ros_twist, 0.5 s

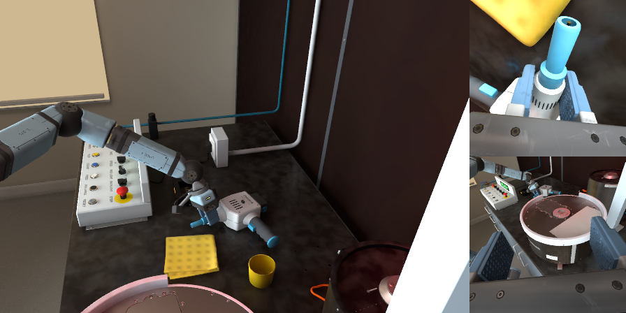R 607 -126 457, -13 99 -7, 99 14 9, 94. L 343 868 41, 41 -2 -91, -82 43 -38, 32. Camera 851 81 866, -40 75 -53, 87 49 3

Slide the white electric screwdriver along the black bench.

right_twist: {linear: {x: 0.000, y: 0.000, z: 0.000}, angular: {x: 0.00, y: 0.00, z: 0.00}}
right_gripper: {position: 0.094}
left_twist: {linear: {x: -0.039, y: -0.011, z: -0.013}, angular: {x: 0.00, y: 0.00, z: -0.18}}
left_gripper: {position: 0.058}
